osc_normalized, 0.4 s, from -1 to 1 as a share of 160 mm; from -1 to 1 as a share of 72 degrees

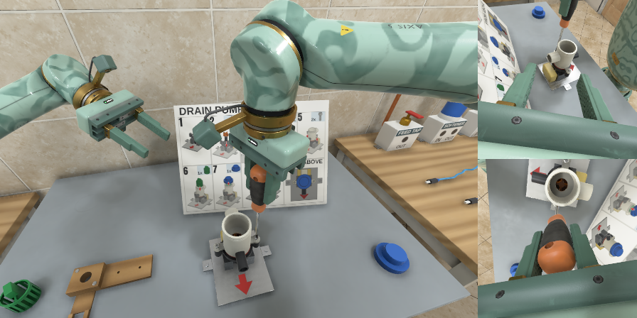R 434 7 231, 0 0 -100, 68 73 0, 33. L 502 224 262, -23 -85 -47, -97 26 0, 54. Base. Head 8 39. Camera 193 11 487, 77 10 -62, 13 -99 0

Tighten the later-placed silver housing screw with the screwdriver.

[0.015, -0.003, -0.001, -0.003, 0.007, -0.686, 0.58, 0.000, 0.000, 0.000, 0.000, 0.000, 0.000, 0.02, 0.000, 0.000, 0.000, 0.000, 0.000]
